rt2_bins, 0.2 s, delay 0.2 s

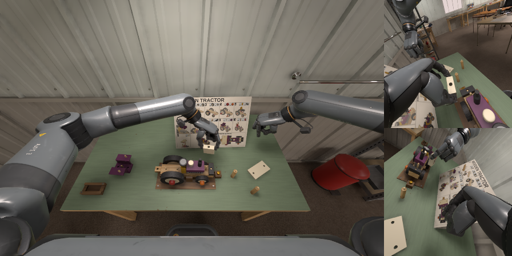R 523 -322 1013, 0 0 -100, 34 94 0, 0, tips 24 44 81, 23 47 124, 6 44 75, -13 40 67. L 450 -74 1019, -36 -6 -93, 4 100 -8, 26, tips 17 -18 123, 26 -75 125, 6 -45 63, -14 -43 57. Base. Head 0 50. Camera 128 0 1527, 64 0 -77, 0 -100 0

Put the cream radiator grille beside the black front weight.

0 128 128 128 128 128 128 255 128 128 128 128 128 128 128 128 128 128 128 128 123 128 127 131 130 99 226 128 128 128 128 128 128 128 128 128 128 128 128 128 128 128 128 128
